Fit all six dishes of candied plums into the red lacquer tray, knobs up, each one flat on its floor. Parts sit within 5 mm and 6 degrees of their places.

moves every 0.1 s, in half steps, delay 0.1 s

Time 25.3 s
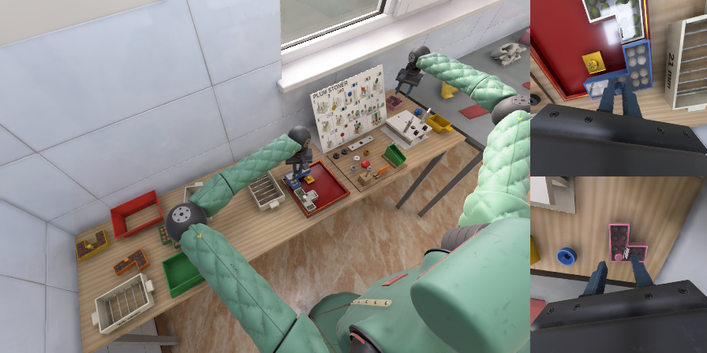C555 R670723531500600500422500562042e701652408 L519723410500600500400500499015e430658319

L499508497
L499506497
L499506497
L501506498
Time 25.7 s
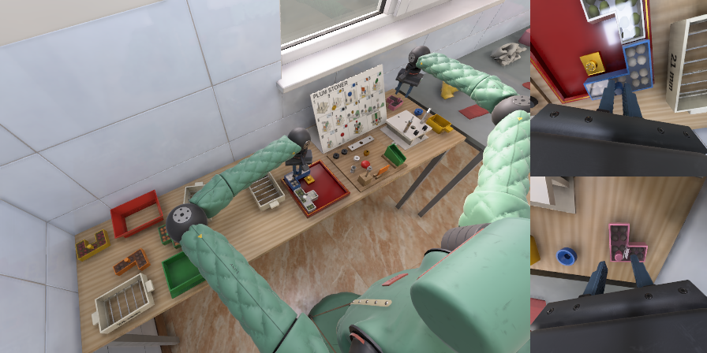C555 R670723531500600500422500562042e701652408 L519725410500600500400500499015e430659319

L502508497
L500508496
L499508497
L499508497
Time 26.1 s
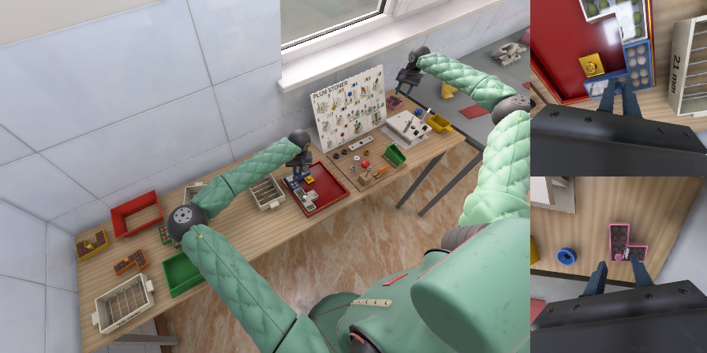C555 R670723531500600500422500562042e701652408 L519728410500600500400500499015e430660320

L499506497
L499506497
L499504497
L499502497
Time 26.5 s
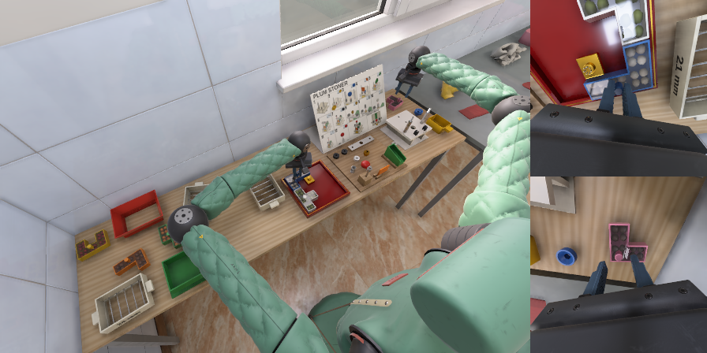C555 R670723531500600500422500562042e701652408 L519730410500600500400500499015e430661320

hold
L499498497
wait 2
R499508497e474498517
R499522497
